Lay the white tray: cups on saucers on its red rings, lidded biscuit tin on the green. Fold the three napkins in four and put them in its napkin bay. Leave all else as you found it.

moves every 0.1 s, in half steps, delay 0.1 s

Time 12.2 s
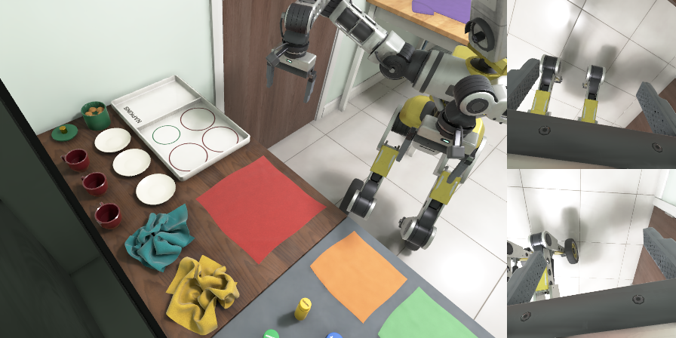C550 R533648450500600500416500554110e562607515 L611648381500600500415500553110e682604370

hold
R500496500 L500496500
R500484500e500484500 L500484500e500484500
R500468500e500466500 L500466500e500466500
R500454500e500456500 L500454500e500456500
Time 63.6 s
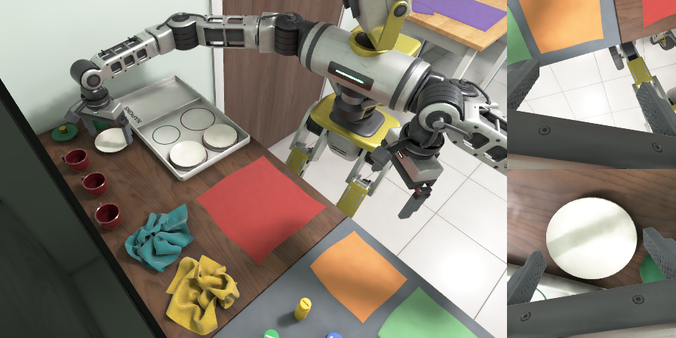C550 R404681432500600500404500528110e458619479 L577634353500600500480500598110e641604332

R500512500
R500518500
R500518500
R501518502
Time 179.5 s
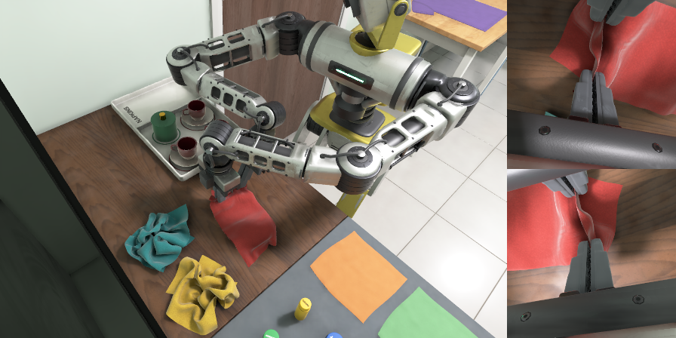C550 R501680390471593477438500579002e462628450 L488681379500600500561500421002e557624360

R488522517 L487522515
R491518512 L490518510
R496514505500500500510 L496516505500500500510
R496508505e498496504 L496508505
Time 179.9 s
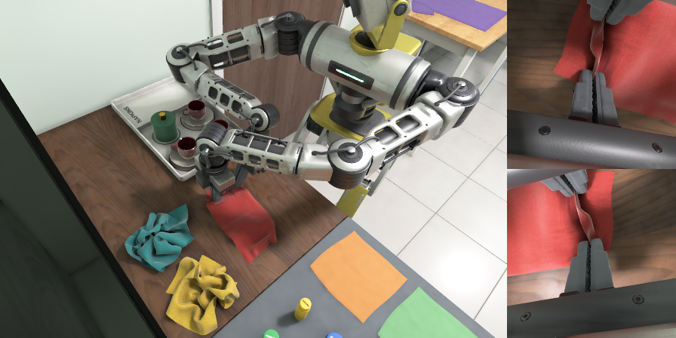C550 R498684394471593476438500579002e461629455 L485685383500600500561500421002e555626364

R493502508500500500512 L494502509500500500512
R492500509 L493500510
R492500509500500500512 L492500509500500500512
R493500510 L491500512
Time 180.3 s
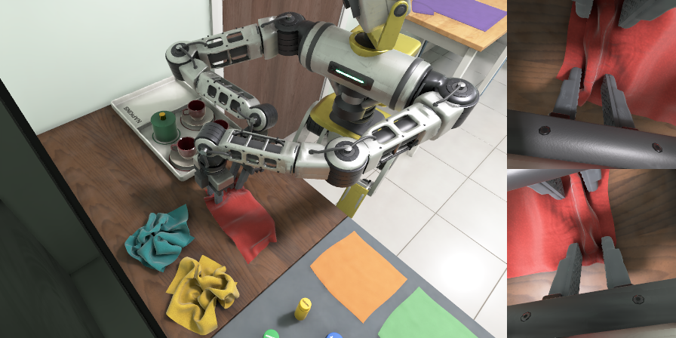C550 R497685395471593476438500579024e460629457 L484686384500600500562499421024e554627366

R493498510 L493498510
R495486506 L496486505
R497472502 L498472501
R500466500 L500466500
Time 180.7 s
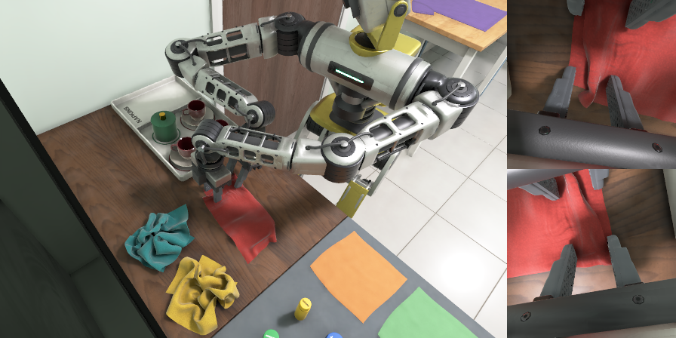C550 R495684397471593476438500579036e460628460 L483685386500600500561500421036e552626368

R502468499 L500468500
R500482500 L500480500
hold
hold
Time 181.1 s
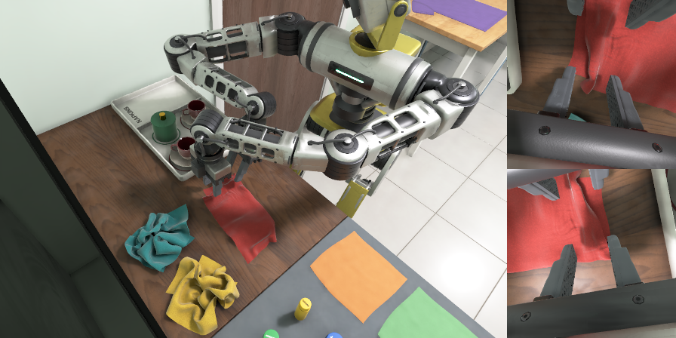C550 R495678397470593476438500579036e459625460 L483679386500600500561500421036e552623368

hold
R495496496505500496500 L509496486e511492481
R490492490507500492500 L518492471
R487496487506500491500 L522492460
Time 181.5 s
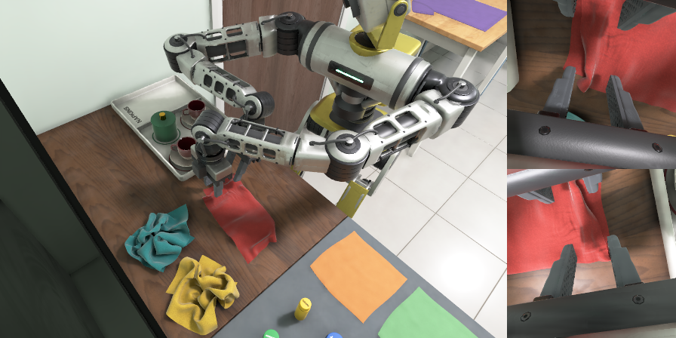C550 R494677396472594478438500579036e459625460 L484678384500600500561499421036e553622366

R485500487506500491500 L522492460
R483502485507500490500 L526492458
R483502485508500491500 L529494455
R485502487507500492500 L529496453
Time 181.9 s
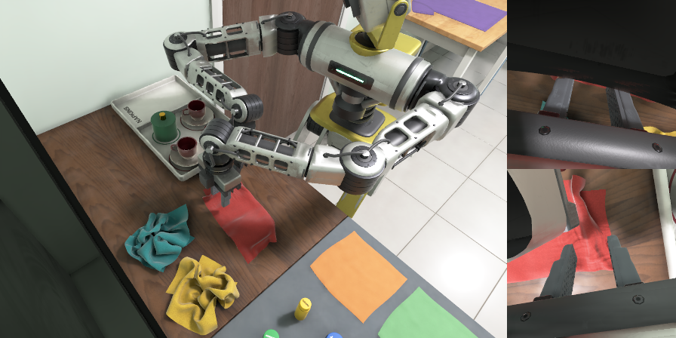C550 R491677393479596483439500579036e459624460 L489676375500600500561500421036e558622358

R485502487506500491500 L528498451
R485504487506500491500 L530500450
R485504487507500492500 L530502450
R485504487507500492500 L530502450e533496467
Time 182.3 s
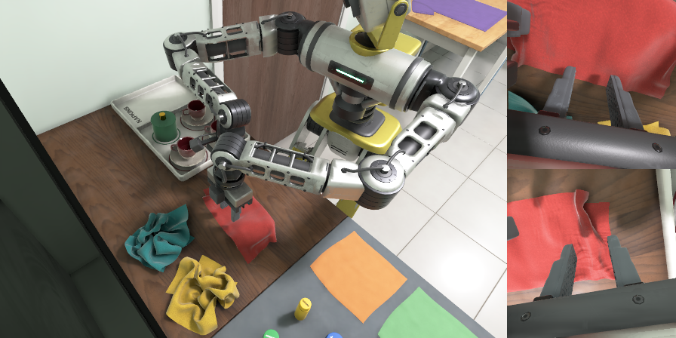C550 R488678390486598488438501579036e459624459 L496676364500600500561500421036e565622350

R483502485506500491500e500494490 L528504451e534498472
R483502485506500491500 L528506451e531502474
R483502485507500492500 L528506454e532500476
R485504487508500491500 L526508455
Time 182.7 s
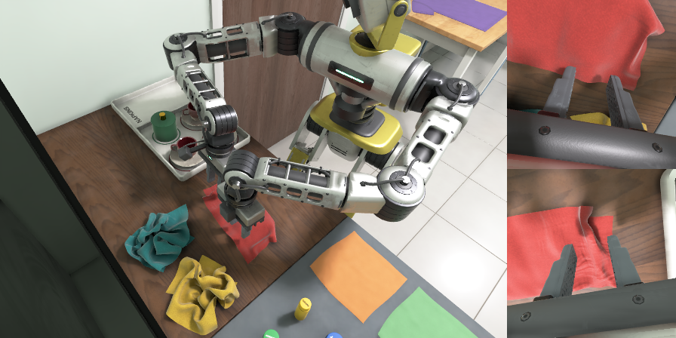C550 R484678387492599493438501579036e459623457 L502677353500600500561500421036e572622343

R485502487507500492500 L523508457
R485502487506500491500 L521510461
R485502487506500491500 L518508468
R491502492 L511504481
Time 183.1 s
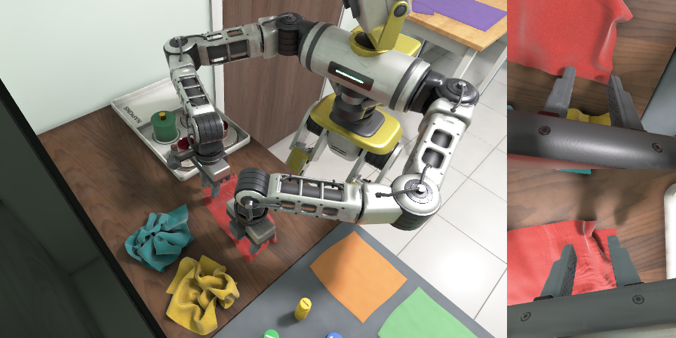C550 R481679384499600498438501579036e460623454 L507679345500600500561500421036e578623339

hold
L500500500
hold
R500502500 L499502498500500500495
